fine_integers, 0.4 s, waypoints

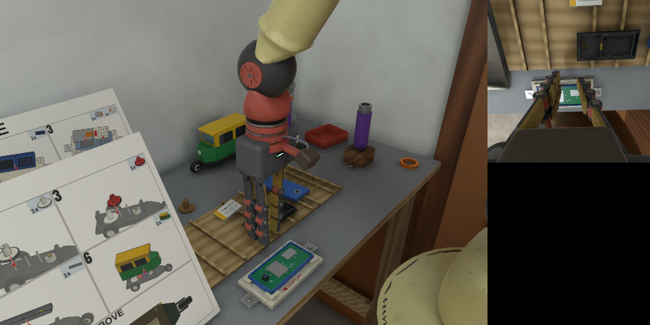R 364 131 69, 0 1 -100, 18 -98 -1, 29. Camera -45 452 492, 72 -49 -49, -58 -82 -3
36405,13089,6864,-31204,-2787,40,2887

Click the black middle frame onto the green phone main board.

43128,6934,5957,-31256,-2662,-22,8605
